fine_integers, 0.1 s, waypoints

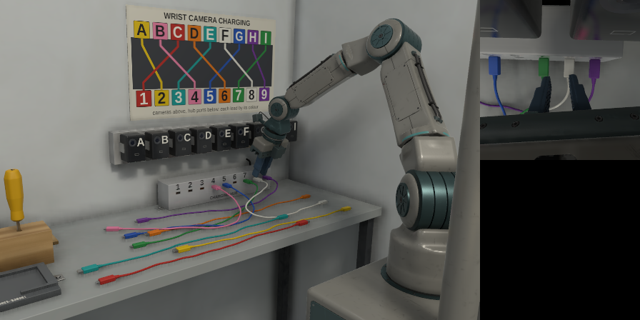R 659 -69 80, 39 5 -92, 13 -99 1, 25. Camera -347 766 401, 78 -59 -21, -60 -80 2
65931,-6921,7988,-30506,-2030,-6287,2469

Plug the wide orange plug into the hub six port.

61415,1266,9060,-29334,-6416,-6041,2469
